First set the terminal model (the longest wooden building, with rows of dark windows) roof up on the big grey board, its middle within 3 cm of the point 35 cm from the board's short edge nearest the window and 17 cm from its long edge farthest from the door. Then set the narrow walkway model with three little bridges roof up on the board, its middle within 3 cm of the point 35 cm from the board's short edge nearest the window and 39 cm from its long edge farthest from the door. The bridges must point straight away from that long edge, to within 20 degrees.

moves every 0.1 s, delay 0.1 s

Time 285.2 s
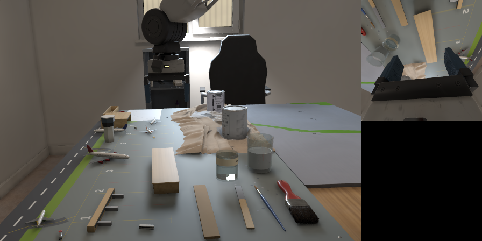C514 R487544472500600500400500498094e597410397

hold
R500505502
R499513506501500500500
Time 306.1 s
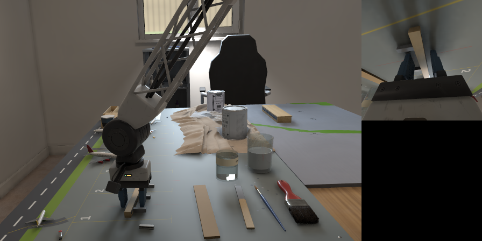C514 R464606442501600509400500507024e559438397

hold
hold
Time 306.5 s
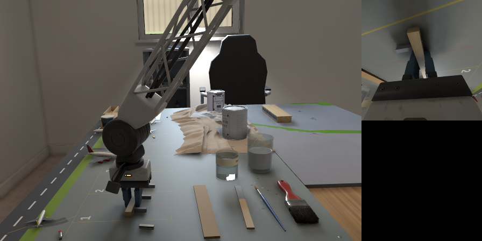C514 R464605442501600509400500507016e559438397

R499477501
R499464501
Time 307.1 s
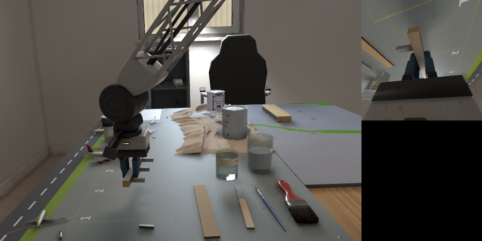C514 R464583442500600509400500507016e568428393

R500480500
R500491500
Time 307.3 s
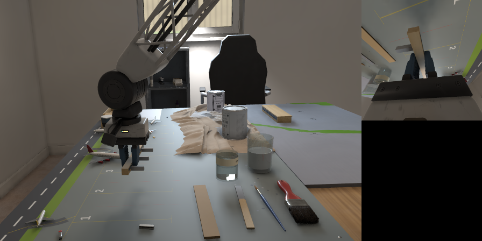C514 R464576442500600509400500507016e573424391

hold
hold
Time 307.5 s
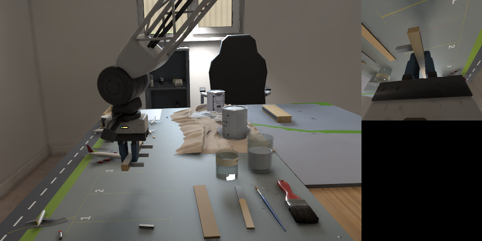C514 R464576442501600509400500507016e573424391

hold
R505494505
R511488512
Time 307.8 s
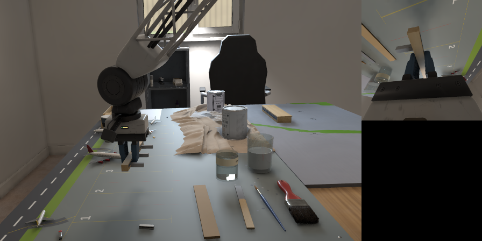C514 R464576442501600509400500507016e573424391

R519480522
R526477529
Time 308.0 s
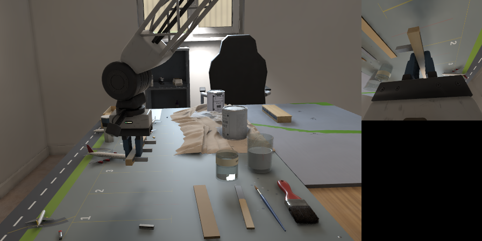C514 R469571447501600509400500507016e577421392

R531477535
R534482538
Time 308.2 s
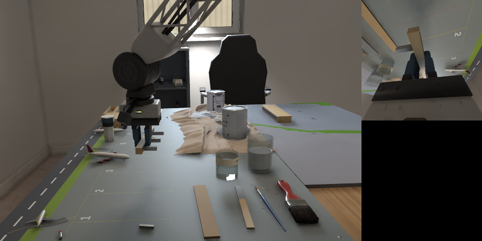C514 R473567452500600509400500507016e580420393

R536487541
R536492541
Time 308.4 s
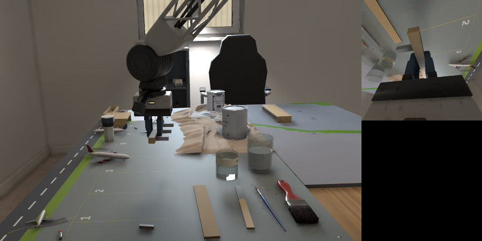C514 R483563463500600509400500507016e588416396

R537496541
R537497542500499500500
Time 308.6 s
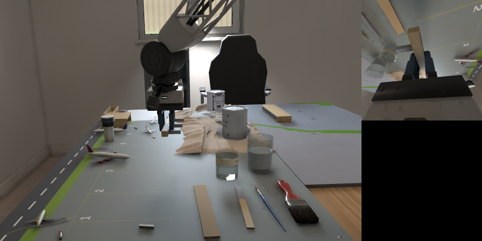C514 R488562469500600509400500507016e590416398

R537500542
R537501542
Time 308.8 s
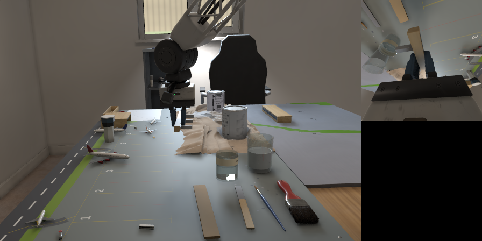C514 R498562481500600508400500506016e596415403

R537500541
R537499541
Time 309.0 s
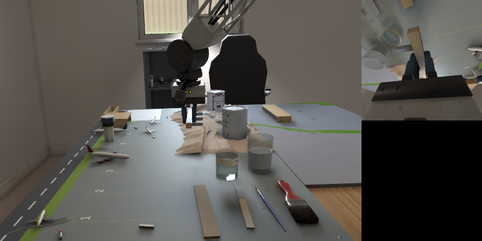C514 R505562487500600508400500506016e598414405

R537500542
R537500542501499500500
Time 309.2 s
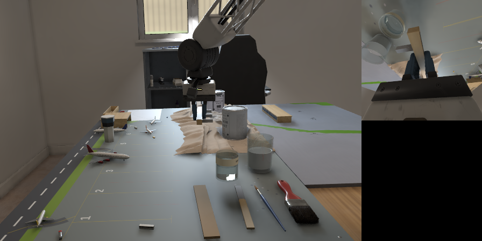C514 R512562496500600508400500506016e601414408

R537500542
R537500542500499499500
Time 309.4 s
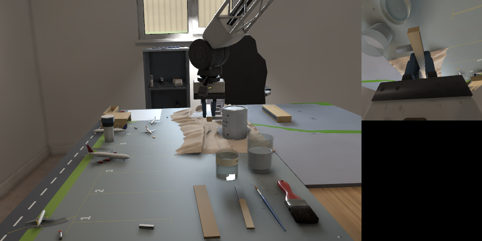C514 R520562505500600509400499505016e604414412

R537500542
R537500541
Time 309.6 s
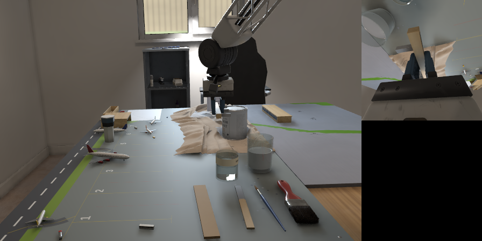C514 R530562516501600508400500504016e608415418

R537500541
R536500542501499500500
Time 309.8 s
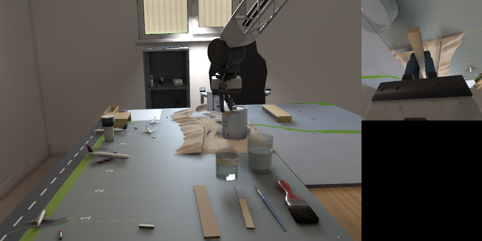C514 R536562523501600508400500504016e610416420

R536499542
R537500541
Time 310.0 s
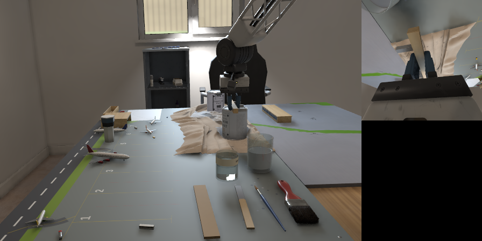C514 R546562534500600509400500503016e614417426

R537500542500499500500
R537500542
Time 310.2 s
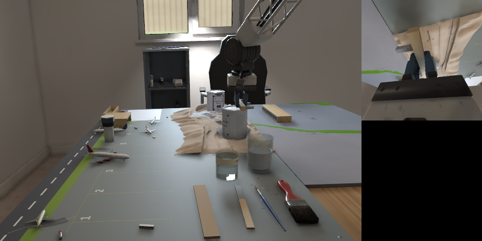C514 R554562543500600509400500503016e617419430

R537500542
R537500542e512505524
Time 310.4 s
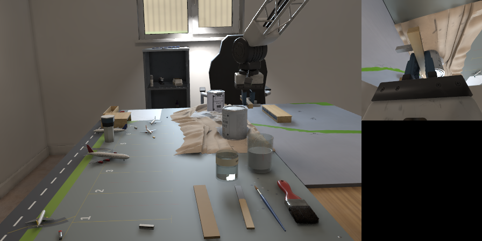C514 R562562552500600508400500502016e620420435

R537500541
R537500541501499500500
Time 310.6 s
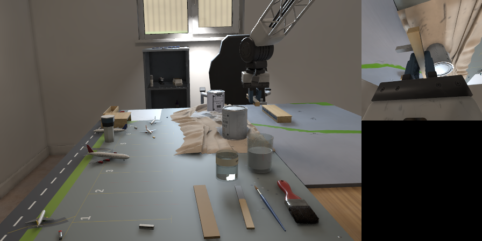C514 R568562558500600508400500502016e621421438

R537500542
R537500542500499500500
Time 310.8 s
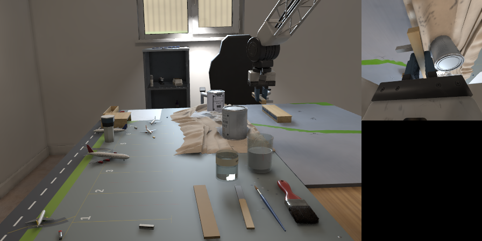C514 R578562569500600509400500501016e625424445

R537499542
R537500541
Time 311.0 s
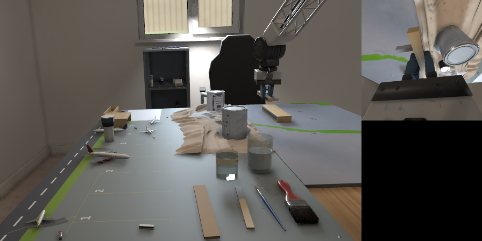C514 R584562576500600508400500501016e627425448

R537500542
R537501542501499499500
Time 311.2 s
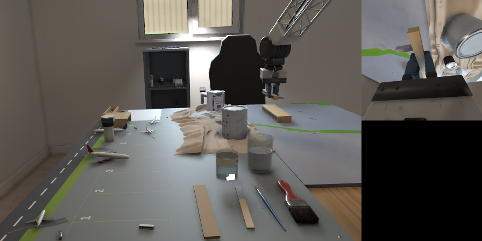C514 R594562587500600508400500501016e632429456

R537500542
R537499541
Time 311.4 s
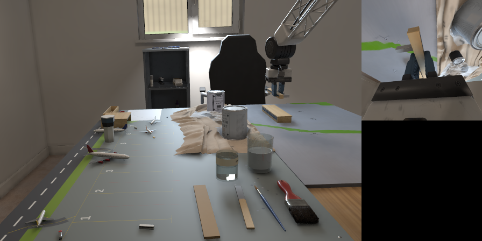C514 R600562594500600509400500500016e633431458

R537500541500500500500
R536500542
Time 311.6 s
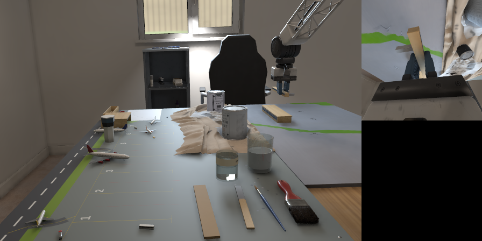C514 R610562605500600509400500500016e638437466

R537501542500499500500
R537500542
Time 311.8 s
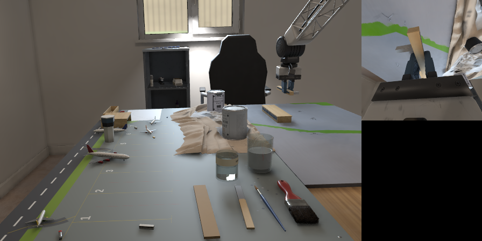C514 R618562614500600508400500499016e641441472

R537500541
R537500541
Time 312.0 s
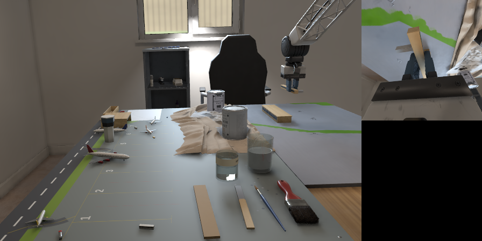C514 R623562620500600508400500499016e643444475

R537500542
R538501542
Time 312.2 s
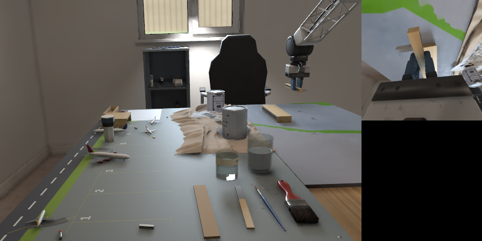C514 R631562629500600508400500499016e647449481

R537504541501499500500
R537505541
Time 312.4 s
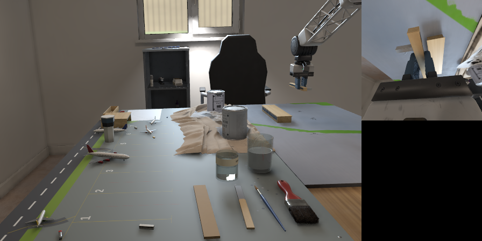C514 R642562640500600508400500498016e652459489

R536508541
R536510541
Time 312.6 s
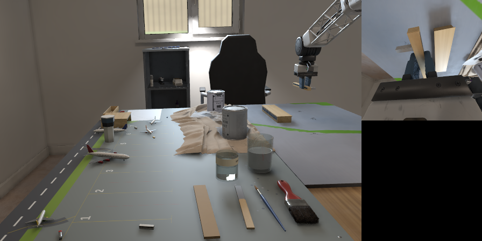C514 R649564649500600509400500498016e656467496

R534514539
R534519538
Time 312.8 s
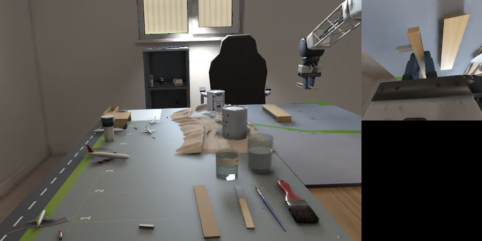C514 R655566655500600508400500498016e658472499

R531525536
R530532534
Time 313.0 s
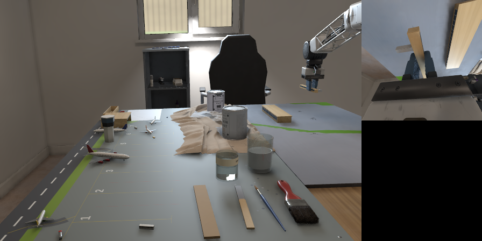C514 R662570663500600508400500498016e661483505

R526539529
R521546524e511567520
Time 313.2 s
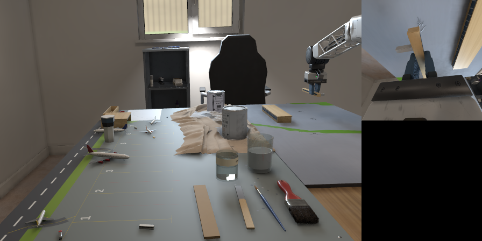C514 R669577670500600508400500498016e665496511

R514549517e507561515
R509551510
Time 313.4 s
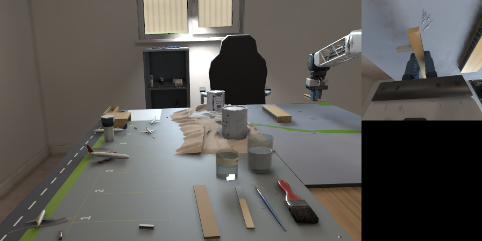C514 R673590675500600508400500498016e668516517

R504541505
R502531502
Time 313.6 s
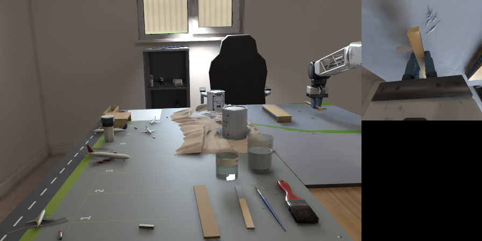C514 R674599677500600509400500498016e668524518

R500519501
R499514500
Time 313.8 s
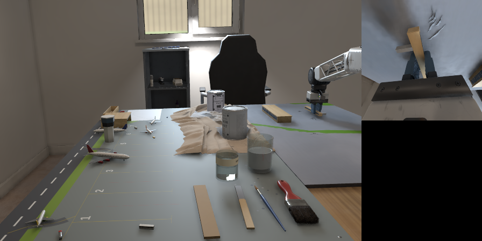C514 R674604677500600509400500498016e668526519

R500508500
R500503500
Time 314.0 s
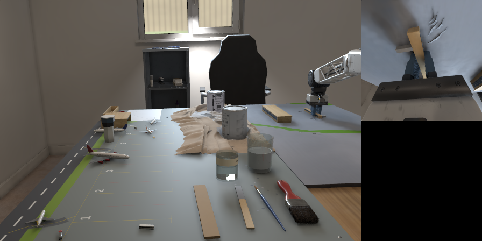C514 R674605677500600509400500498016e668527519

hold
hold
R500500500500500500540
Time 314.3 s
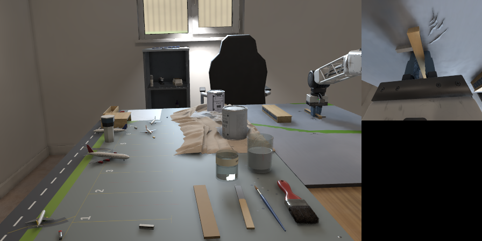C514 R674606677500600509400500498016e668527519

R500500500500500500540
R500500500500500500540
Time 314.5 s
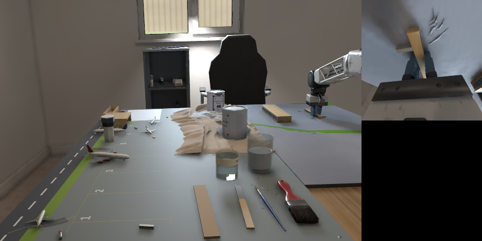C514 R674606677500600509400500498023e668527519

R500500500500500500540
R500500500500500500540
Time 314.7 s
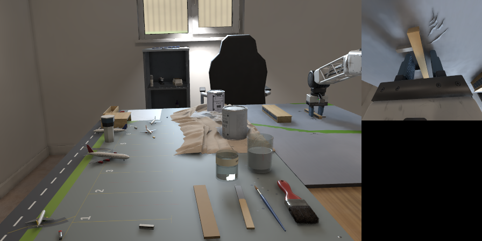C514 R674606677500600509400500498052e668527519

R500500500500500500540
R500500500500500500538
